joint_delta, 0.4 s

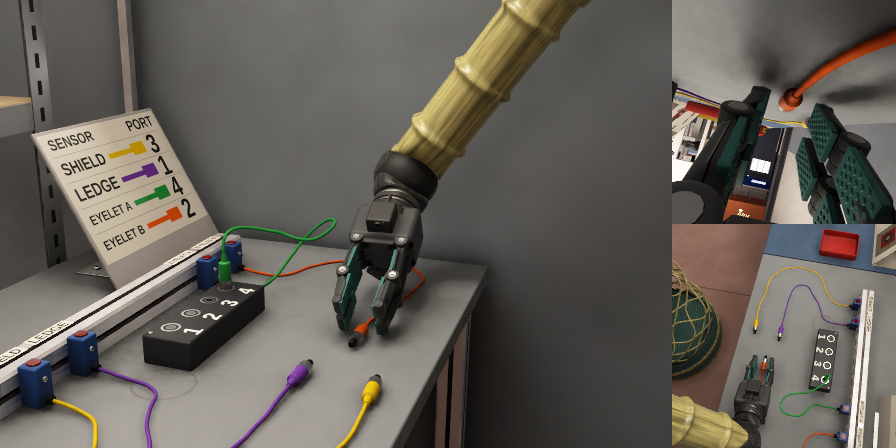R joints 133 24 -2 97 41 -72 38, 717 -243 35, -15 87 -47, -99 -16 1, 34. Torso joints 530. Camera 364 501 375, 44 -85 -28, -89 -46 0

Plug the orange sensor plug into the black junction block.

R493501502499501504497500
